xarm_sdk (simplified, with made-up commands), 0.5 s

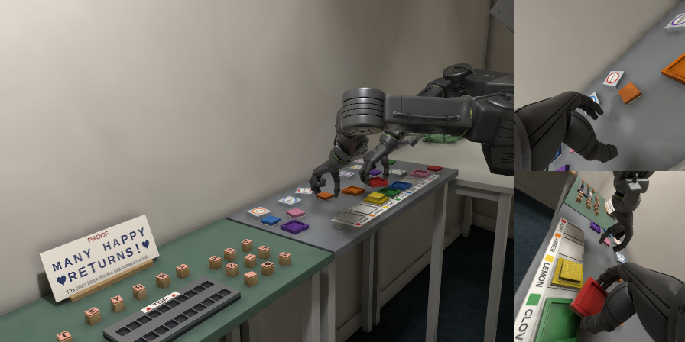R 472 15 62, 0 -1 -100, 51 86 -1, 53, tips 13 6 104, 20 72 105, 5 71 105, -9 36 47, -18 35 43. L 543 192 58, -1 0 -100, -100 -1 1, 52, tips 13 -7 104, 20 -71 105, 5 -71 105, -9 -34 56, -18 -33 50. Base. Camera -230 1364 555, 64 -71 -29, -75 -66 -5
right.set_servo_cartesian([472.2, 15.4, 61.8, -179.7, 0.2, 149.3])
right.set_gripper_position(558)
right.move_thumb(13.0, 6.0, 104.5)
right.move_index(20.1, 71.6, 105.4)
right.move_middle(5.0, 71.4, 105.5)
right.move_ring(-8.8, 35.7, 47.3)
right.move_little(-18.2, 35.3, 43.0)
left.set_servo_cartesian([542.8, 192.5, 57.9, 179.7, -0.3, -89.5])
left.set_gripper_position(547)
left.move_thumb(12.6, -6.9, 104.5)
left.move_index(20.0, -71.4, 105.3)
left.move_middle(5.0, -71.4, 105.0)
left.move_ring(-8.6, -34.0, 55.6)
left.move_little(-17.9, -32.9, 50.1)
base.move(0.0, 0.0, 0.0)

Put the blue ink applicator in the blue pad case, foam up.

right.set_servo_cartesian([448.1, 166.3, 61.5, -180.0, 0.0, 164.7])
right.set_gripper_position(403)
right.move_thumb(13.5, 24.9, 102.5)
right.move_index(18.9, 61.9, 104.6)
right.move_middle(5.4, 61.6, 103.4)
right.move_ring(-8.9, 35.8, 47.0)
right.move_little(-17.9, 35.3, 43.1)
left.set_servo_cartesian([595.4, 331.5, 57.3, 179.9, 0.0, -88.4])
left.move_thumb(12.7, -6.6, 104.5)
left.move_index(19.2, -71.8, 105.3)
left.move_middle(5.8, -71.6, 105.0)
left.move_ring(-8.6, -33.9, 55.3)
left.move_little(-17.6, -32.9, 50.2)
base.move(0.1, 0.0, 0.0)
